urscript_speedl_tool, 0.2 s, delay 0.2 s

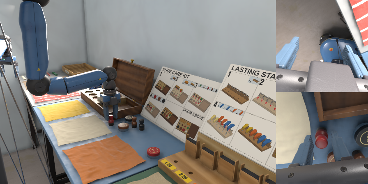R -140 501 1126, 0 100 0, 84 0 54, 39. L -845 381 1534, 0 100 0, 98 0 -21, 94. Base. Camera 548, 0 31 95, 100 0 0

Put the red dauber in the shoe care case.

speedl(in_tool([0.001, 0.001, -0.003, 0.00, 0.00, 0.00]), a=5) # right
rq_move(191) # right
speedl(in_tool([0.000, 0.000, 0.000, 0.00, 0.00, 0.00]), a=5) # left
rq_move(0) # left
set_base([0.000, 0.000, 0.00])
